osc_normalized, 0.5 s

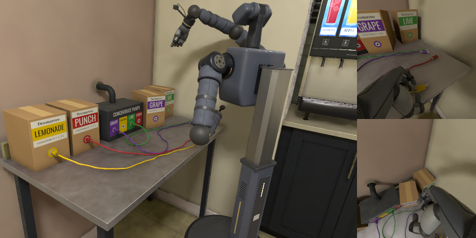R 455 228 543, -8 54 -84, 89 -34 -30, 16, tips 16 25 106, 17 68 108, 6 43 74, -10 40 66, -22 39 60. L 269 21 34, 16 -52 -84, -96 -29 0, 15, tips 17 -25 107, 17 -68 107, 6 -43 74, -9 -40 66, -22 -39 59. Base. Camera -729 903 523, 80 -52 -30, -52 -85 8

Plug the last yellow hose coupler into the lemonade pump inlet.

[0.000, 0.000, 0.000, 0.000, 0.000, 0.000, 0.68, 0.000, 0.000, 0.000, 0.000, 0.000, 0.000, 0.000, 0.000, 0.000, 0.000, 0.000, 0.000, 0.000, 0.000, 0.000, 0.124, -0.049, -0.165, 0.125, 0.039, -0.035, 0.80, 0.000, -0.034, -0.002, 0.000, 0.029, 0.000, 0.000, 0.000, 0.000, 0.000, 0.000, 0.000, 0.000, 0.000, 0.000, 0.000, 0.000, 0.000]
